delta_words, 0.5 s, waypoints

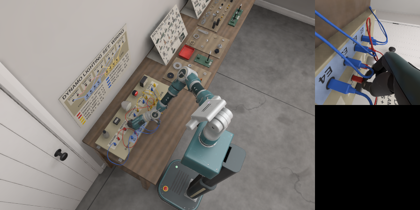R -168 1444 605, -75 55 36, -44 -1 -90, 0, tips 13 39 125, 16 53 126, 6 43 64, -10 41 57, -21 40 52. Base. Camera 1482, 2 89 46, 100 -2 0

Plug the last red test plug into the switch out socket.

R right 10 up 24 near 2 tipnear 2 cw 3 tipright 3 open 15t502486500i498515499m500500509r500499507l500500506 B500500500
